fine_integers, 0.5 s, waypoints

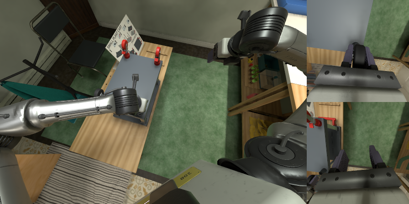R 369 -417 529, 37 -21 -91, -49 -87 0, 58. L 396 -51 397, 24 -23 -94, -70 -71 0, 26. Base. Head -29 69. Camera 209 -27 868, 32 -17 -93, -48 -88 0
36919,-41662,52876,28654,-7552,6347,5779,39572,-5055,39735,27538,-11274,4751,2631,0,0,0,-4979,12005

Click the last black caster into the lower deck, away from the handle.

36923,-41650,52839,28658,-7551,6346,5779,39732,-5055,39305,27557,-11263,4764,30,1,-1,0,-4974,12005
